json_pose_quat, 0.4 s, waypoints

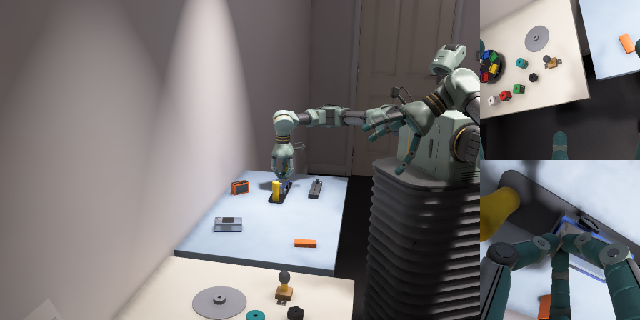R 424 -462 865, -2 -3 -100, 49 87 -4, 3, tips 0 -10 147, 8 5 146, -7 5 146. L 412 245 1177, 74 -23 -63, -31 -95 -2, 142, tips 0 82 147, 71 -41 147, -71 -41 147. Base. Camera 1034 1256 1483, -23 -93 -29, -97 24 -1
{"right": {"position": [0.424, -0.462, 0.865], "rotation": [0.008, -0.253, -0.967, 0.020], "gripper": 0.003, "thumb": [0.000, -0.010, 0.147], "index": [0.008, 0.005, 0.146], "middle": [-0.007, 0.005, 0.146]}, "left": {"position": [0.412, 0.245, 1.177], "rotation": [0.059, 0.892, -0.145, 0.425], "gripper": 0.142, "thumb": [0.000, 0.082, 0.147], "index": [0.071, -0.041, 0.147], "middle": [-0.071, -0.041, 0.147]}, "base": [0.000, 0.000, 0.000]}

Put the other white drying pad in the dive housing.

{"right": {"position": [0.424, -0.462, 0.863], "gripper": 0.000, "thumb": [0.000, -0.003, 0.144], "index": [0.007, 0.001, 0.145], "middle": [-0.005, 0.000, 0.144]}, "left": {"rotation": [0.059, 0.891, -0.145, 0.425]}}
